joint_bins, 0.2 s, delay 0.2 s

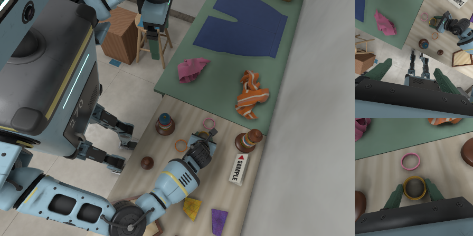R joints 79 17 -86 72 -96 42 -31, 540 44 820, 14 62 -77, 97 -22 0, 58. L joints 127 36 -64 114 -58 115 -91, 330 156 1258, 0 0 -100, 0 -100 0, 110. Torso joints 475. Base. Camera 434 -230 1641, -4 39 -92, 98 18 4

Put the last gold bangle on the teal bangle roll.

138 137 128 153 120 135 152 115 128 128 128 128 128 128 128 255 128 128 128 128
